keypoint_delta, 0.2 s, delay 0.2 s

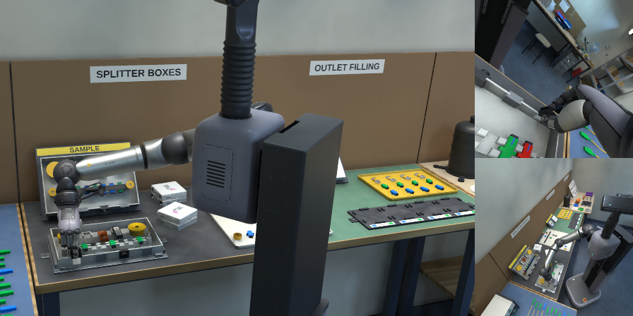R -355 806 1390, 7 100 -5, 18 -6 -98, 5, tips 13 28 104, 13 53 105, 5 37 53, -8 36 47. Base. Camera 857, 2 36 93, 100 -6 0

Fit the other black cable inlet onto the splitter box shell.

R499502500500500496499501505t501512496i502487496m500500500r500500500 B500500500
